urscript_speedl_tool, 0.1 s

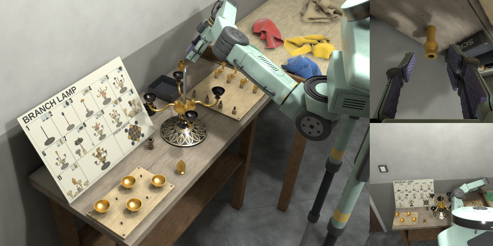R 43 883 1511, -57 82 -10, 17 -1 -99, 50. Base. Camera 981, 1 64 77, 100 -2 0

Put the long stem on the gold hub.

speedl(in_tool([0.000, 0.000, 0.000, 0.00, 0.00, 0.00]), a=5)
rq_move(149)
set_base([0.000, 0.000, 0.00])
